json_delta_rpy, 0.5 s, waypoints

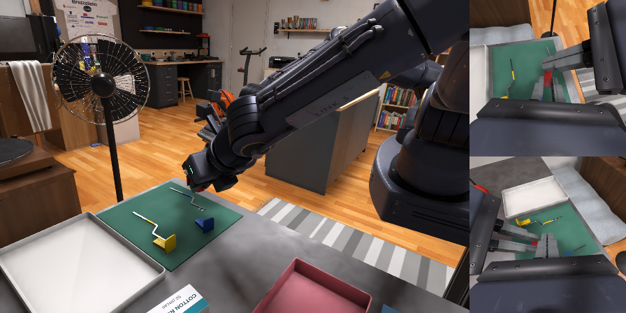R 499 440 92, 29 73 -63, 93 -38 -1, 1. L 467 454 79, 63 -26 -74, -38 -93 0, 15. Camera 155 846 356, 47 -79 -39, -85 -52 4

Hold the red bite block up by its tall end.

{"right": {"position": {"x": 0.0, "y": 0.2, "z": 0.6}, "rotation": {"roll": -0.4, "pitch": -0.7, "yaw": -0.3}, "grip": 0.00}, "left": {"position": {"x": -0.1, "y": 0.6, "z": -0.3}, "rotation": {"roll": 0.1, "pitch": -0.1, "yaw": 0.0}, "grip": 0.28}}
